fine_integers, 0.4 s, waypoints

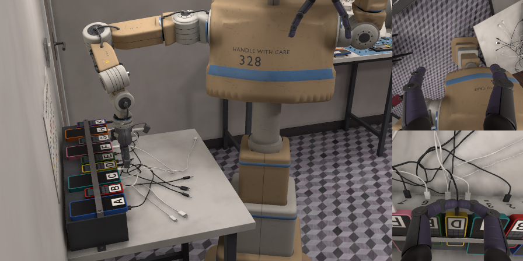R 255 -456 104, 0 -3 -100, 91 42 -1, 0, tips 0 -8 131, 0 7 132. L 255 126 559, 0 0 -100, 0 -100 0, 126, tips 0 75 146, 0 -74 147. Base. Camera 1510 -17 870, -89 -14 -44, -15 99 -2
25499,-45583,10359,16893,26287,-296,0,0,-774,13091,0,662,13182,25458,12612,55889,31399,0,-29,12610,0,7456,14602,0,-7402,14656,0,0,0

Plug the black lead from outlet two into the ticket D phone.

25664,-45672,10423,16896,26169,-344,0,0,527,12040,0,-1337,11531,25507,12523,55886,31421,0,-26,12610,0,7456,14602,0,-7402,14656,-6,-29,6
